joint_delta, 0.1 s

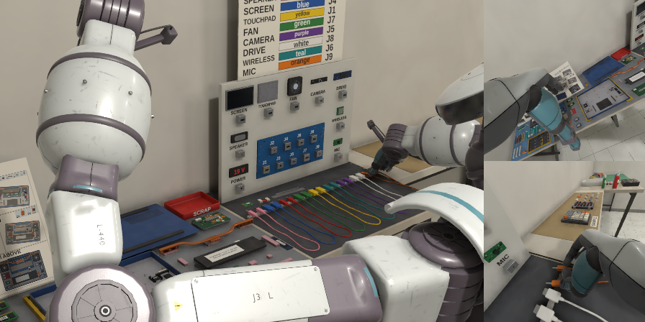R joints 108 57 -92 62 43 -51 125, 943 -685 12, 57 10 -82, 10 -99 -5, 0, tips 22 45 133, 27 71 137, 8 56 78. L joints 131 77 -56 110 87 -98 30, 609 461 482, 0 0 -100, -100 0 0, 119, tips 21 14 152, 30 -130 154, 6 -130 154. Torso joints 376. Base. Camera -397 959 887, 72 -58 -38, -63 -78 1

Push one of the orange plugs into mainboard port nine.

R513483484495491443559500t505520490i504481488m500500500 L501500501499500499500500 T499 B500500500
